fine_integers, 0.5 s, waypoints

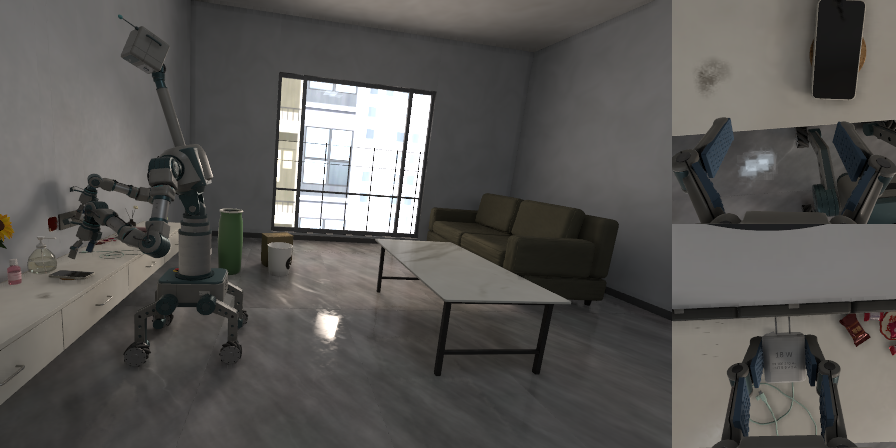R 668 -257 190, 38 -2 -93, -3 -100 1, 38. L 413 266 118, 34 -5 -94, -14 -99 0, 96. Base. Camera -392 1847 591, -18 -97 -17, -98 17 8
66833,-25685,18980,30707,-479,6001,3797,41261,26616,11801,30617,-2085,5499,9555,0,0,0

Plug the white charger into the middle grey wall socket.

66968,-25604,18982,30701,-488,6024,22,41263,26611,11806,30612,-2080,5512,9556,8,1,-3
